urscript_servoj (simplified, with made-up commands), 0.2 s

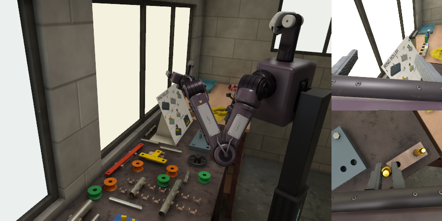R joints -2 28 1 114 -80 -65 -86, 454 -262 124, 41 -2 -91, -5 -100 0, 16. L joints -4 32 43 139 -67 -2 -128, 470 249 495, 83 -56 -7, -55 -77 -32, 110. Torso joints 933. Base. Camera -395 1213 822, 65 -66 -37, -70 -71 4
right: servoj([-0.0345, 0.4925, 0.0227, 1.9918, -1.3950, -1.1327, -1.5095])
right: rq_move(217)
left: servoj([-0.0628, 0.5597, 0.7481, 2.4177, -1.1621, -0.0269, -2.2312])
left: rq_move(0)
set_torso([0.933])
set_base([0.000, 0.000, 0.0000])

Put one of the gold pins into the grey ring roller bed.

right: servoj([0.1035, 0.6622, -0.2124, 2.0451, -1.4662, -1.0216, -1.2621])
right: rq_move(255)
left: servoj([-0.0636, 0.5591, 0.7484, 2.4172, -1.1620, -0.0262, -2.2322])
set_base([0.000, 0.000, -0.0002])
